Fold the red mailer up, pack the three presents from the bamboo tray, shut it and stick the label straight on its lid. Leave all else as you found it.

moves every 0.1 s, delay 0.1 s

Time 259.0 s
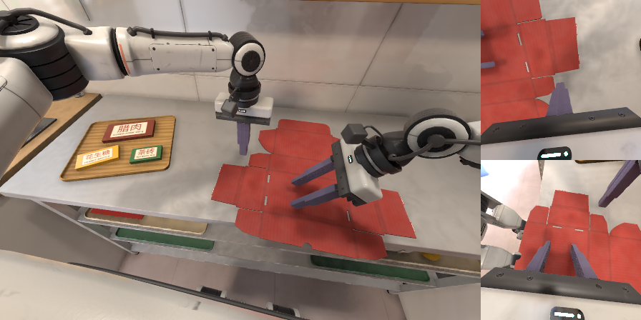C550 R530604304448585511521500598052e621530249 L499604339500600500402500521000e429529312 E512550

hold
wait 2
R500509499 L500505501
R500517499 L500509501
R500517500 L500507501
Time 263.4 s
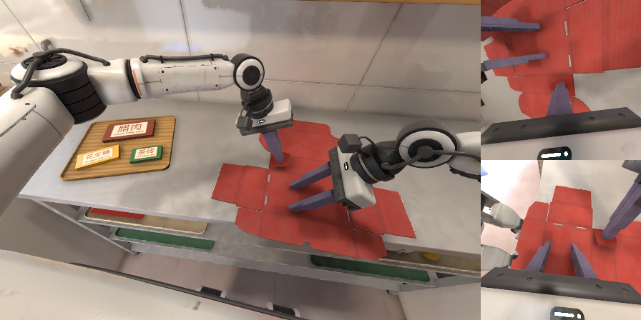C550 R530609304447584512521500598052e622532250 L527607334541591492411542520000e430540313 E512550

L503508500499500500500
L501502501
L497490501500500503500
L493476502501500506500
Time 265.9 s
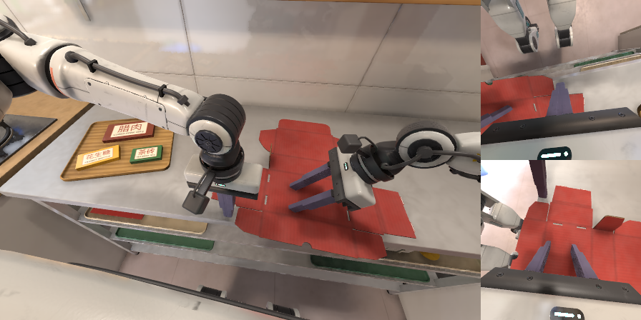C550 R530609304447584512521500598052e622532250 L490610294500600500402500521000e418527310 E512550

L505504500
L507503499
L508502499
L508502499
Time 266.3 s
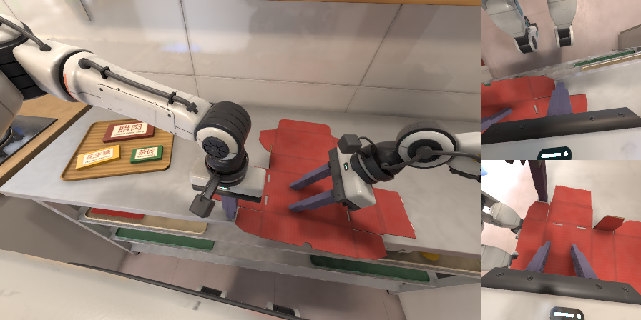C550 R531609304447584512521500598052e622532250 L491611294499600500402499522000e421527311 E512550

L505500500
L505497500
L506493500
L507490500
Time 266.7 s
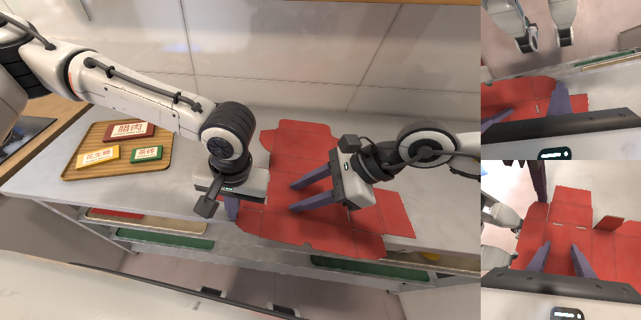C550 R531609304447584512521500598052e622532250 L492611294499600500402499522000e422527311 E512550

L509488499
L512486499
L516485498499500496500
L520486497499500494500
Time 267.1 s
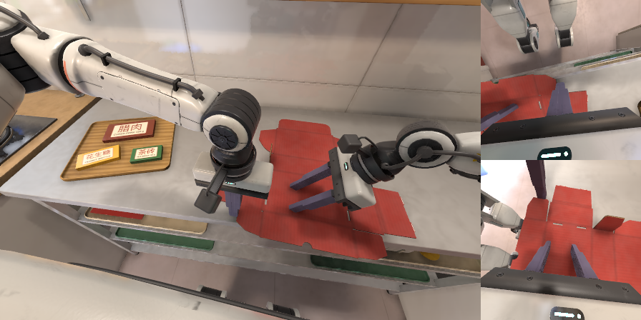C550 R531609304447584512521500598052e622532250 L494606293498600500402498522000e423524311 E512550

L526489496498500490500e501496499
L530494495497500487500
L531502495496500485500
L528503495496500484500
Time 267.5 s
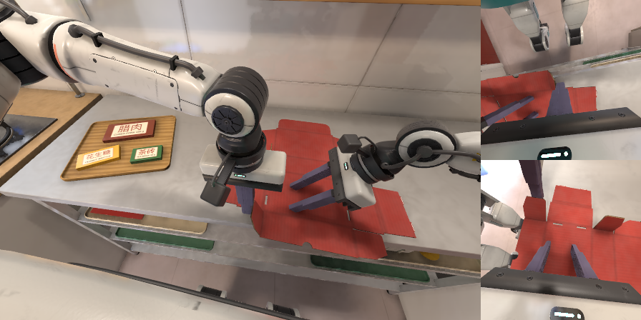C550 R530609304447584512521500598052e621532250 L502600292509600498403510521000e424523311 E512550

L525507495496500483500
L523512496497500484500
L519515497497500487500
L514517498497500491500
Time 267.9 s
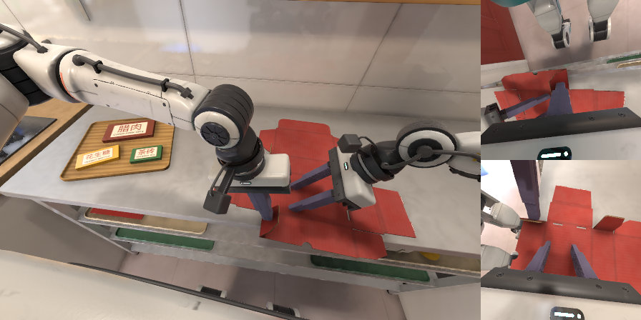C550 R530609304447584512521500598052e622532250 L514603289533594493408534520000e419531311 E512550

L509516499499500495500
L505512500
L503507500
hold
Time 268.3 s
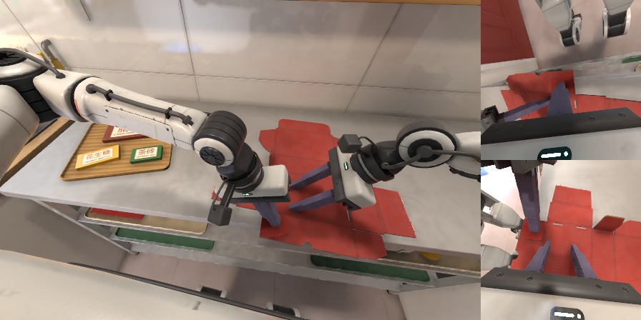C550 R530609304447584512521500598052e622532250 L518609288541591492411542519000e418538311 E512550

hold
hold
R500511500499500499460 L501502501
R503496501500499498460 L498490501500500503500
R509481502501495497460 L493476503501500506500
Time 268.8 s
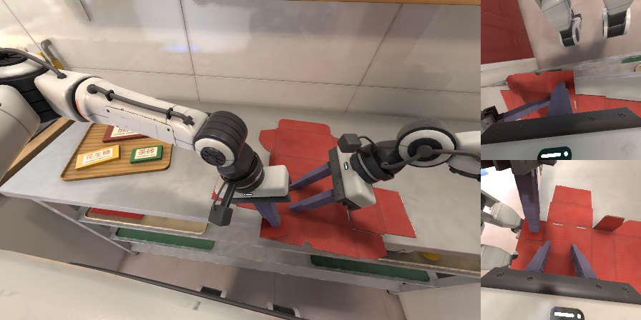C550 R531609304448584511521500598052e622532250 L518608288541591491411541519000e418538311 E512550

R523476504507481494500 L487466503502500509500e504469499
R536484504511465490467 L485466504503503510540e508466497
R543492506512458488500e499495500 L498479507506513505540e510480499
R545495507513457488500e499494501 L513493509510524497540e509498501
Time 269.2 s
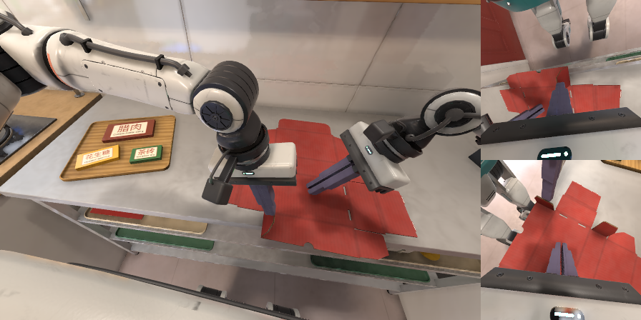C550 R543601305455589503483488598000e622529248 L513594290529596495408529525000e420526310 E512550

R546495507513458487500 L523499511514533492540
R547495507513458487500 L527500513516538490540
R547496509513457487500 L528502514516540490522
R547498511512459486500 L529501514516541490500
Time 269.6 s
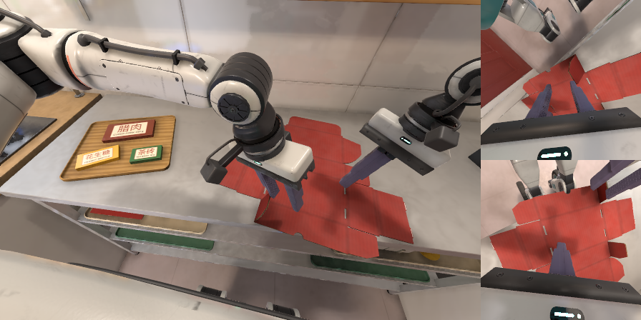C550 R563598309472596499425479563000e622528247 L523593295538593497438528573052e424527311 E512550

R548505515509468486500e499497501 L528499513517541490500
R548513520505478486500e496498507 L527500512517540490500
R543519521501488487500e494500511 L525505511516538490500
R533521518499496490500 L521513509514533491500
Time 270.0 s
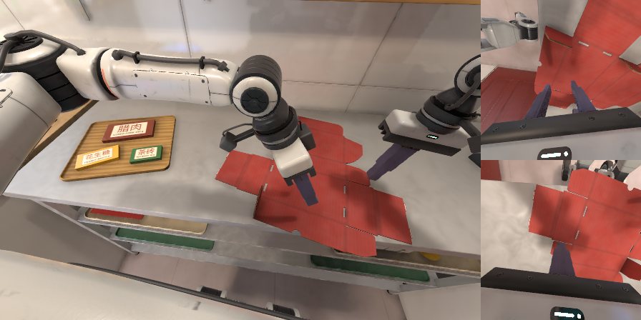C550 R584602316493600501403493523000e622527247 L536594300548587492497511599051e428534313 E512550

R518514511499500494500 L513526505508520494500
L505534502e503517500
L501529500e501511499
L500518501501499500500
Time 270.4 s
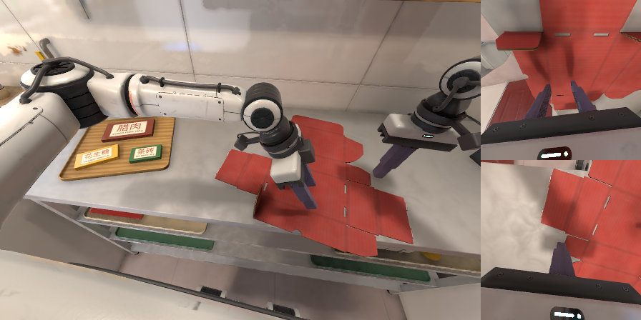C550 R591606319500600499402500521000e620528251 L540605302552585488522501598051e431542313 E512550

L500513500
L500513499
L499511500
L499514500
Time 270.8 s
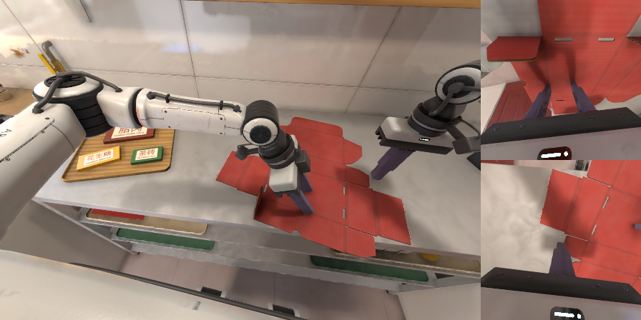C550 R591608320500600500402500522000e620529252 L541610302553584489522500598051e431547313 E512550

R501501501
hold
hold
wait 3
R501501502
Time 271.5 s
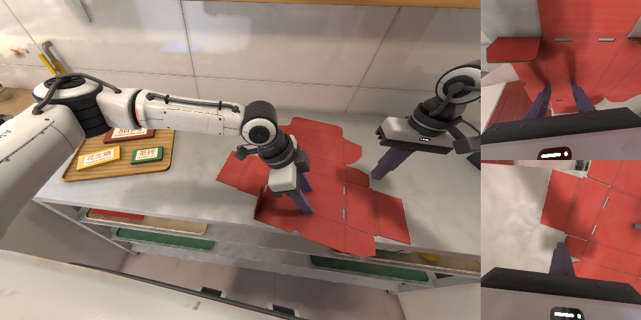C550 R591607320500600500402500522000e620529252 L541610302553584488522500598051e430547313 E512550

hold
L499514500
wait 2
R504510496500509500500
R506517492500516500500
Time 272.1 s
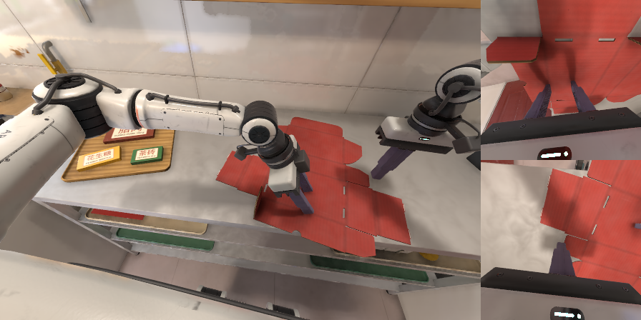C550 R591607320500600500402500522000e620529252 L541610302553584488522500598051e430547313 E512550

R504514494500511500500
R499508499500504500500
R496505502
R494504503
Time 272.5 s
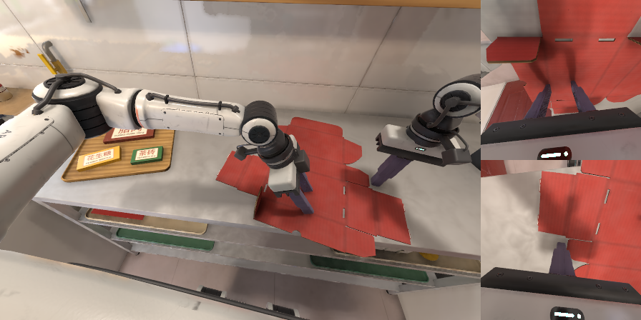C550 R592612318500600500407500537000e622531250 L541610302553584488521500598051e430547313 E512550

R493503504
R493503504
R495501503
R495498503
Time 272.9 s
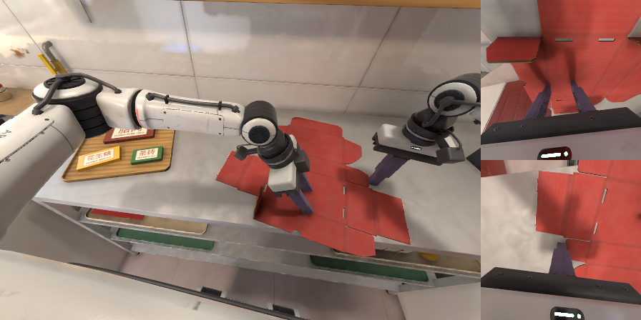C550 R591612318501600500407501537000e621531252 L541610303553584489521500598051e430547313 E512550

R495494503
R494490503
R492488504
R489486505
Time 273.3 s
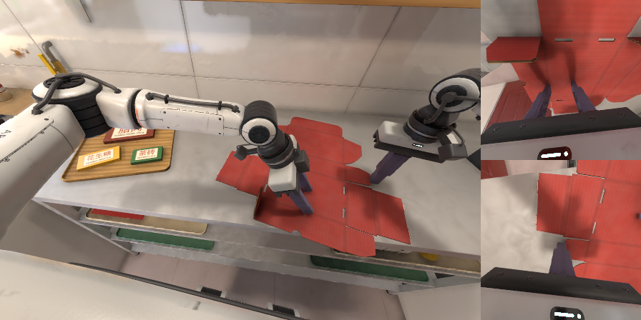C550 R591610318502600500407502537000e620530251 L541610303553584489521500598051e430547313 E512550

R485485507501499504500
R481486508502499506500
R476490509503499509500
R472495510504499512500
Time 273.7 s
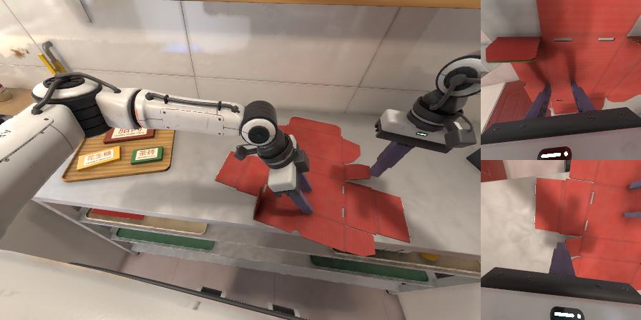C550 R587603320499600501407499538000e620527252 L541610303553584489521500598052e430547313 E512550

R471503511505499514500
R474504511506500515500e504509496
R476508510506500516500e505510494
R478512510506500516500
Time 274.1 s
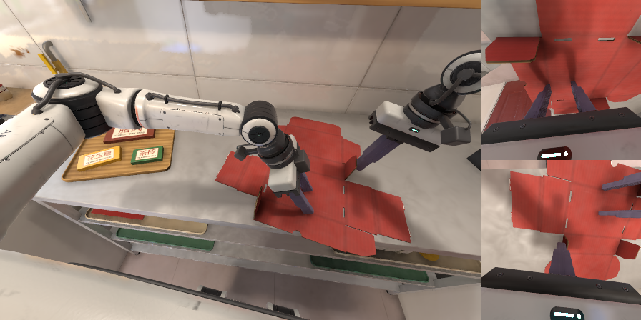C550 R576602324480598508409479536000e621530251 L541610303553584489521500598052e430547313 E512550

R483515508505500513500
R488517506503500509500
R492516505502500505500
R495513503
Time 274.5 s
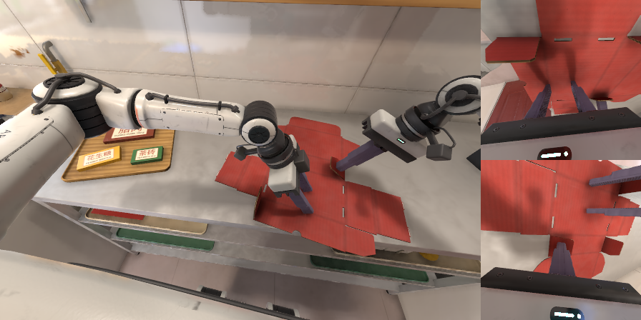C550 R567608327462591515415459534000e622536249 L541610303553584489521500598052e430547313 E512550

R498508502
R500503501499500500500
R503491499498500497500
R508477498497500494500
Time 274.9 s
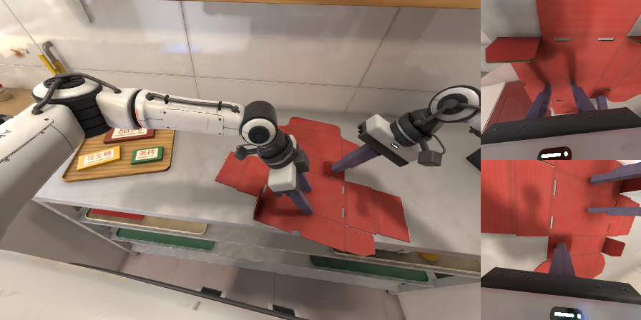C550 R566610328461591516416458533000e622537250 L541610303553584489521500598052e430547313 E512550

R513467496497500491500
R517466492496500489500
R516478478495500490500e502481492
R514490463495500490500
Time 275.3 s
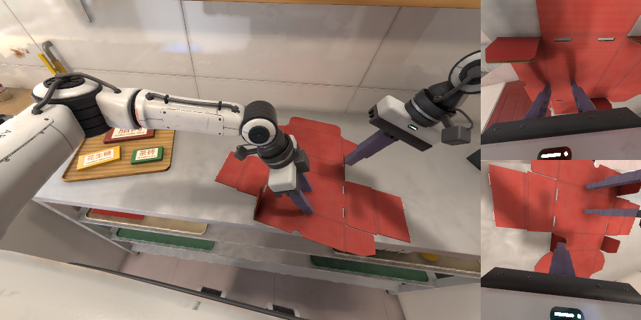C550 R571597325473596512411471535000e622530250 L541610303553584489521500598052e430547313 E512550

R513496450495500489500
R512499442495500489500
R508504439495500491500
R502510439496500493500e511503467
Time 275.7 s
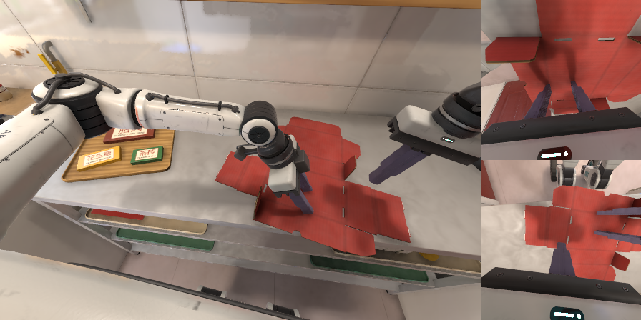C550 R577594304489599506408488537000e626526239 L541610303553584489521500598052e430547313 E512550

R499514440497500494500
R497518444496500495500
R498525463
R499529484
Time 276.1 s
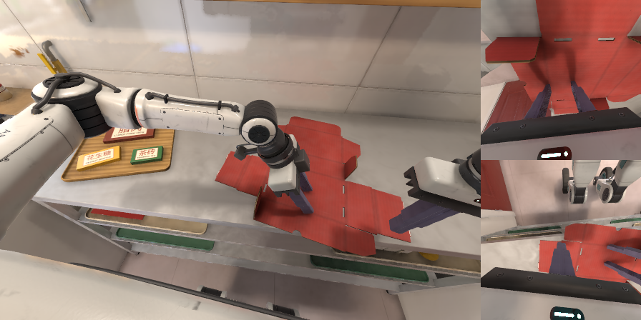C550 R576599278499600502407499537000e631529224 L541610303553584489521500598052e430547313 E512550

R500521496499500500500
R500510499
R500504500
hold
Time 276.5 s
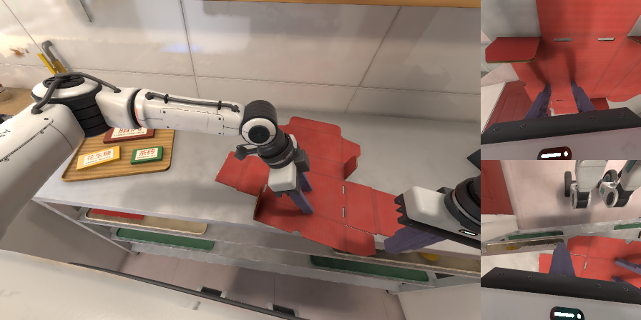C550 R576607273500600500407500537000e631532223 L541610303553584489521500598052e430547313 E512550

hold
hold
R501508502500499500500
R501515504500498500500
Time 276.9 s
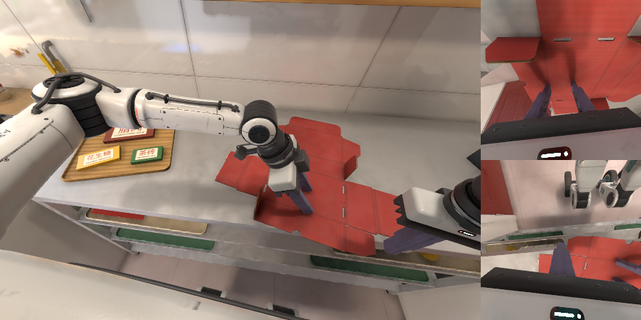C550 R576608274500600501407500537000e631532223 L541610303553584489521500598052e430547313 E512550

R499514503
R498508503
R496504503
R494502503
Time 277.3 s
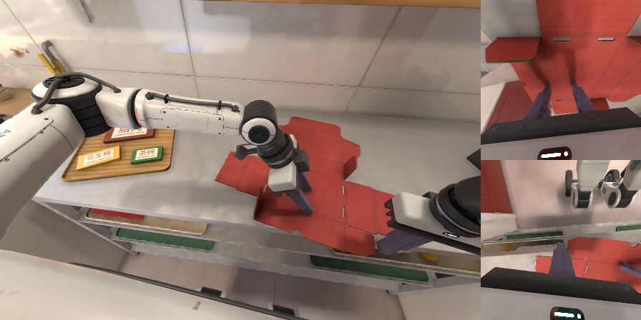C550 R576612275501600500407500536000e631534225 L541610303553584489521500598052e430547313 E512550

R493502504
R494502503e498495507
R496500503
R496497503
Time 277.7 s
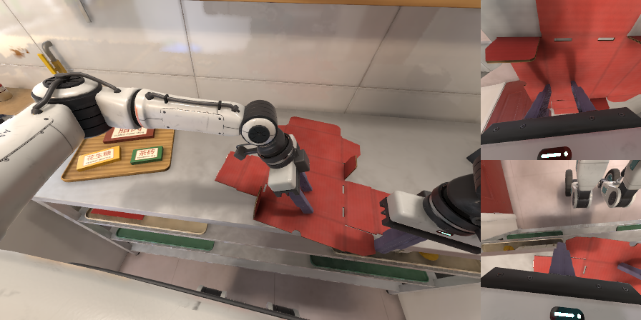C550 R574612275501600500407501536000e630532228 L541610303553584489521500598052e430547313 E512550

R495493503
R494490503
R492488504
R491487505
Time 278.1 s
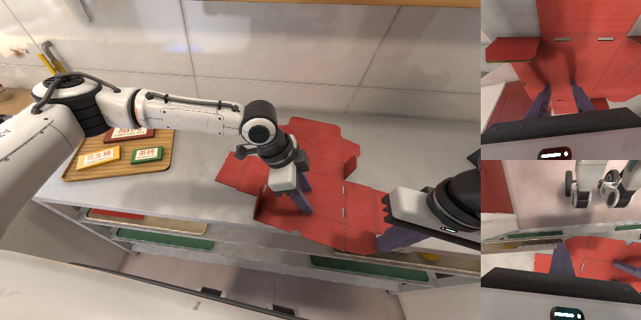C550 R573609275502600500407502536000e630531228 L541610303553584489521500598052e430547313 E512550

R487486506501500504500
R482486508502500506500
R477489510503500509500
R473495512505500513500
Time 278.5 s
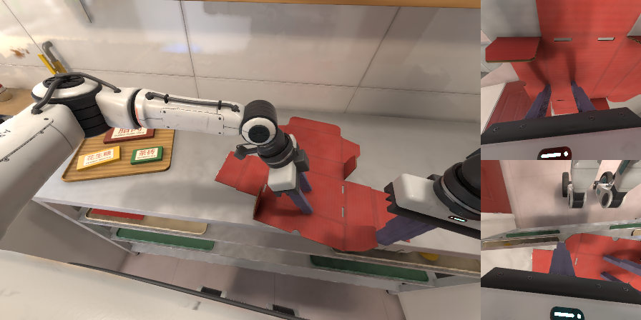C550 R569602277498600501407498536000e629529230 L541610303553584489521500598052e430547313 E512550

R472503512505500515500
R474504510505500515500
R476507510506500515500
R479511509506500515500
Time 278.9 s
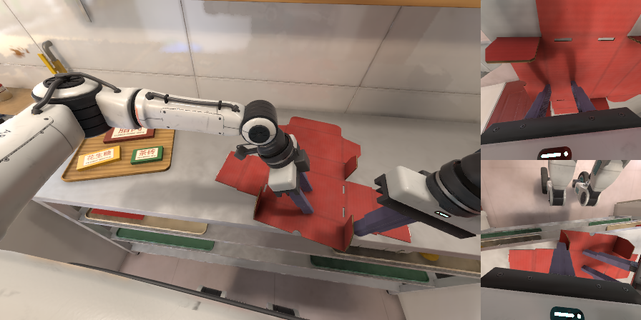C550 R557602281477597508409476534000e630531229 L541610303553584489521500598052e430547313 E512550

R483515507505500513500
R487517506504500510500
R492515504
R496512502
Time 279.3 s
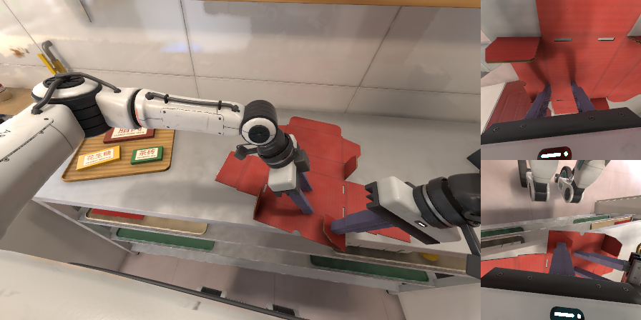C550 R550608284461591515415458532000e631536224 L541610303553584489521500598052e430547313 E512550

R498507501
R500502501
R503490500498500498500e499492503
R508476498497500495500e500486501
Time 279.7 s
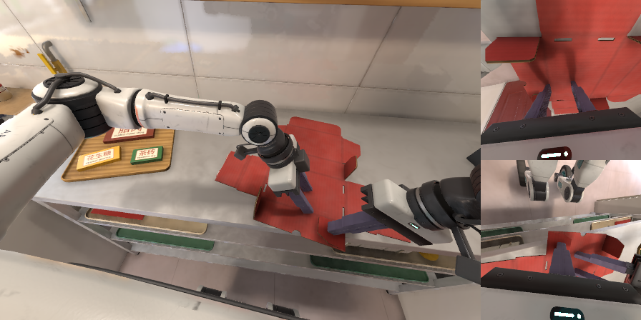C550 R550609284461591515415459532000e631537225 L541610303553584489521500598052e430547313 E512550

R513467496497500491500
R516467493496500489500
R509476484495500489500
R500489474494500490500
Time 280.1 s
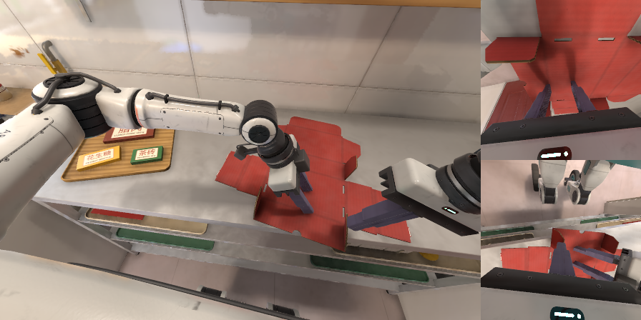C550 R555595281474596510410472534000e630530226 L541610303553584489521500598052e430547313 E512550

R496500469489499490500
R496508469484498492500
R497515479482498497500e492498525
R499518491484498502500e494503518
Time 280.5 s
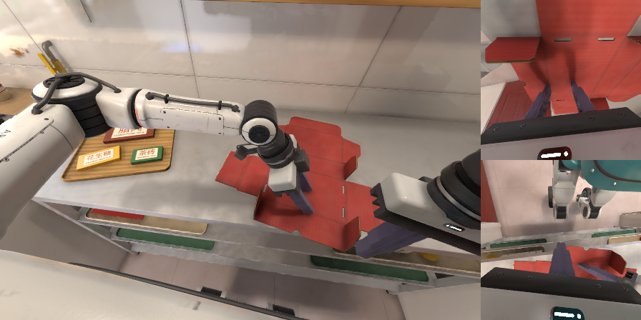C550 R553596268487599492407491535000e628525235 L541610303553584489521500598052e431547313 E512550

R500513498489499503500
R500507500495500502500
hold
R501501501500500500500
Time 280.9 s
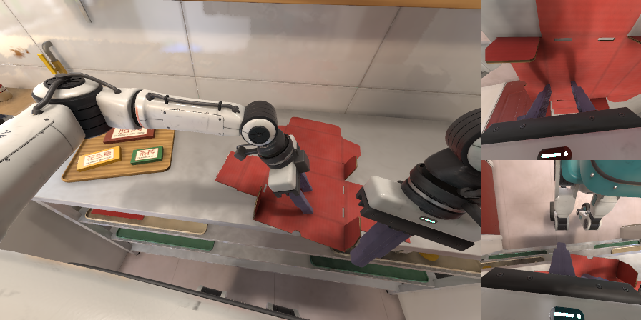C550 R552601266484596478407493536000e626527241 L541610303553584489521500598052e430547313 E512550

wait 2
L500504500500500501500
L500496502500501500500
L500494510500508501500
L499496517501515501500
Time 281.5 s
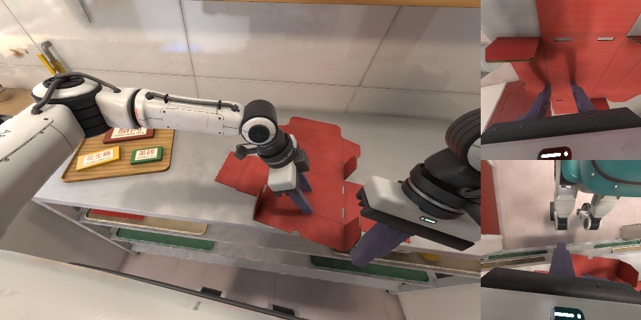C550 R552601266484596478407493535000e625527240 L540610302553584488522500598051e430547312 E512550

L499505511500511501500
L499513503
L500513500
L500514500
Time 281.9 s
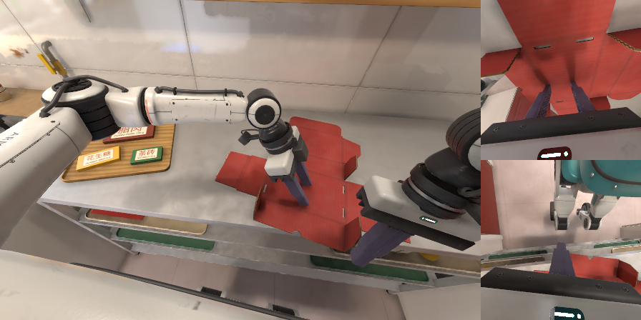C550 R552601266485596479407493535000e625527240 L540610307550585481536500593051e432549313 E512550

hold
R501501501
hold
hold
R503509506
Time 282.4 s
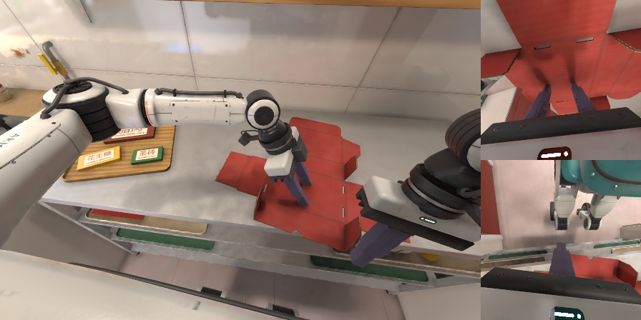C550 R552601267485596479407493535000e626527241 L541610308550584481536500593051e432549313 E512550

R506516510
R506513511499499500500
R505506512
R503499510
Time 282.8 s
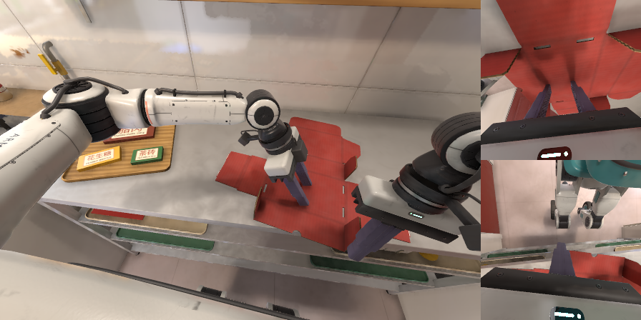C550 R554606270485596477406493535000e625529242 L541610308550584481536500593051e432549313 E512550

R504496511
R504493511
R504490512 L499514498
R505489514
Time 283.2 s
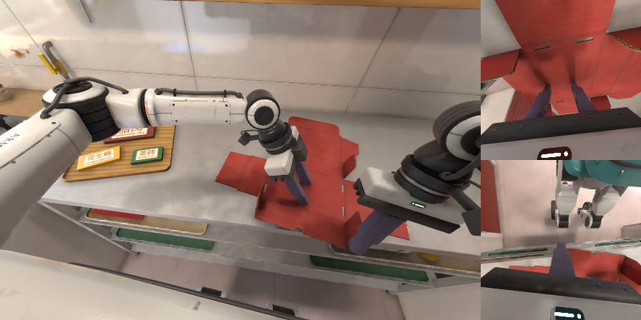C550 R555603273485596477406493535000e625529243 L541610308551584481535500594051e432549313 E512550

R506489516
R506489519
R508490522
R509493524e496495506
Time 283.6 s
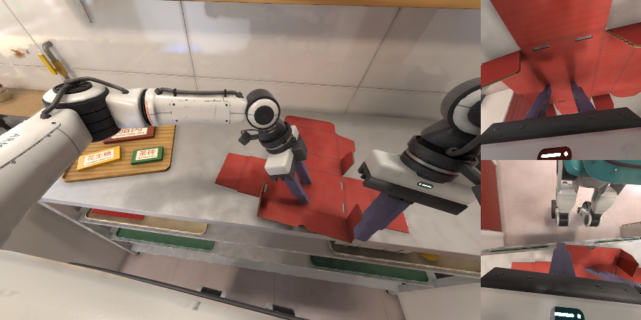C550 R557598278484596476406493535000e624527244 L541610309551584482535500594051e432549313 E512550

R509496526e496494506
R509501525
R509505523
R509510520 L498514496500501502500
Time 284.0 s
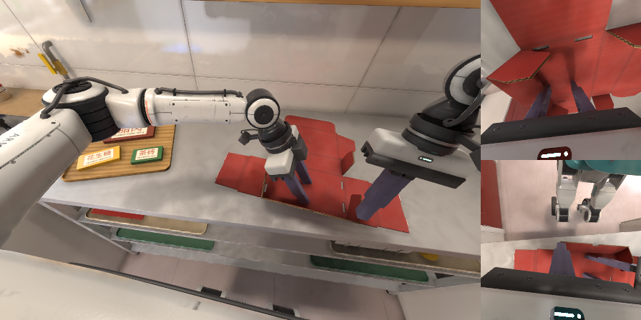C550 R560595287484596477406493535000e622525247 L541610309551584482535499594051e432549313 E512550

R507513515
R505513507
R503509502
R503493501
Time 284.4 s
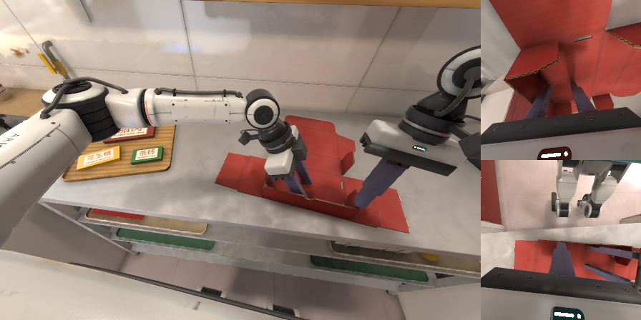C550 R562596293484596479407492535000e621525250 L541610309551584482535499594051e432549313 E512550

R505477508501500499500
R512478533510501496500e496487502
R520492555518502493500e495490505
R524501565521502493500e495497507
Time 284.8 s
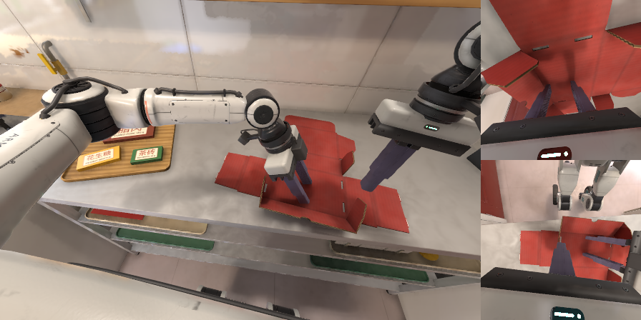C550 R566589303489599489407493535000e620522250 L541610309551584482535499594051e432549313 E512550

R525504567521501493500e494499509
R525508567521501492500e494502510
R523512562520501492500e495506509
R515522540513501495500e496510509
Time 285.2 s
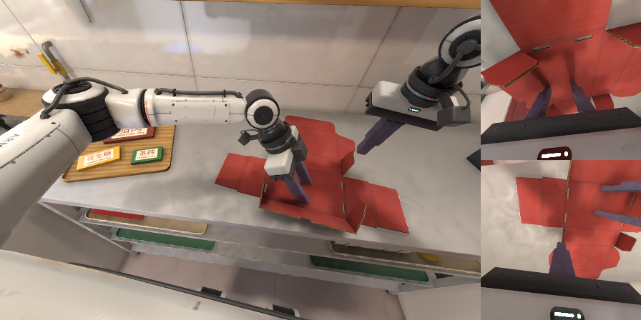C550 R577591332500598519407493535000e617522254 L541610308551584482535499594051e432549313 E512550

R507529519e499511505
R503523508
R501512503
hold
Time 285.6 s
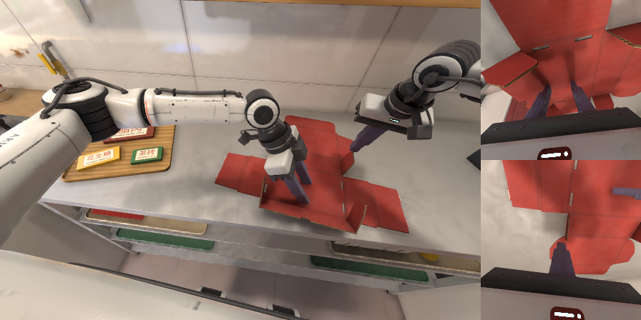C550 R580601339503596526407493535000e616526257 L541610308551584481535499594051e432549313 E512550

hold
hold
R496509505500496500500
R492517507500493500500
